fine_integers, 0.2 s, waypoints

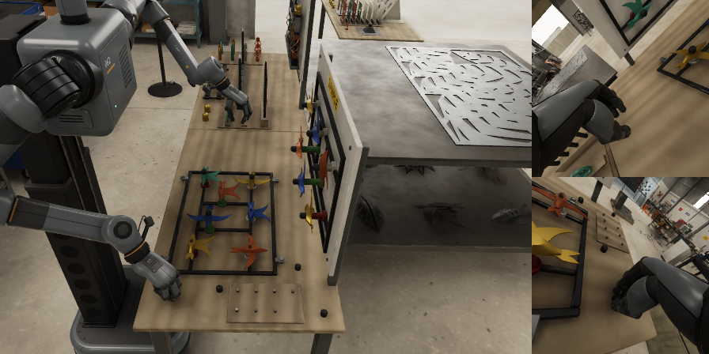R 266 -330 18, 5 -2 -100, 86 -51 6, 10, tips 16 31 124, 24 57 126, 6 57 125, -13 40 63. L 414 400 135, 1 1 -100, -99 17 -1, 26, tips 16 -26 124, 25 -68 125, 6 -68 124, -13 -40 66. Base. Camera 485 -966 913, 3 79 -62, 100 -1 4
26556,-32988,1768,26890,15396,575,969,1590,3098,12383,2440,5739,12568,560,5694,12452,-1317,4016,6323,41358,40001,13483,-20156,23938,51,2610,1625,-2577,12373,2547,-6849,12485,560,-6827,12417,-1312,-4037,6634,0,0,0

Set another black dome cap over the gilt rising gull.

26594,-32833,2613,26724,15612,549,0,1775,4403,12039,2346,4897,12294,560,5361,12312,-1315,4015,6097,41381,39964,13492,-20155,23937,61,2604,1633,-2635,12371,2518,-6867,12464,560,-6834,12414,-1319,-4039,6627,7,0,3
